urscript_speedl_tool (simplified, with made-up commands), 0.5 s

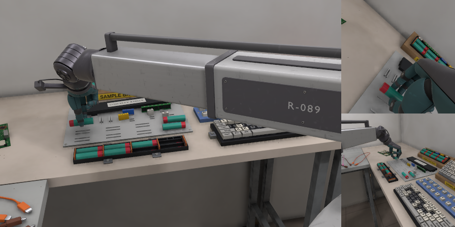R -266 461 906, 1 100 0, -18 0 98, 13, tips 15 33 121, 24 62 123, 6 62 122, -8 30 72, -16 31 63. Base. Camera 494, -2 44 90, 100 4 0

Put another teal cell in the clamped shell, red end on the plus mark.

speedl(in_tool([-0.047, -0.044, -0.014, 0.07, -0.02, -0.94]), a=5)
rq_move(253)
set_thumb([0.000, 0.000, 0.000])
set_index([0.000, 0.000, 0.000])
set_middle([0.000, 0.000, 0.000])
set_ring([0.000, -0.003, -0.010])
set_little([0.000, 0.000, -0.006])
set_base([0.000, 0.000, 0.000])
